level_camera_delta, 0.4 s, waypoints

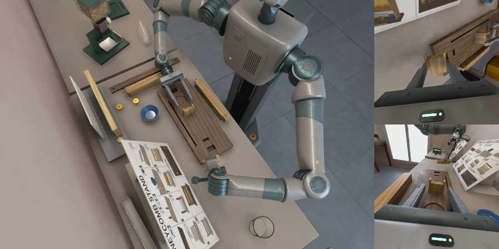R -5 1089 650, 48 26 -84, -87 1 -50, 73. L 132 1069 300, 4 85 53, -28 -50 82, 60. Base. Camera 1178, 1 91 42, 100 -1 0

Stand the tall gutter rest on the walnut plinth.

R500500500 L495485542515533547490
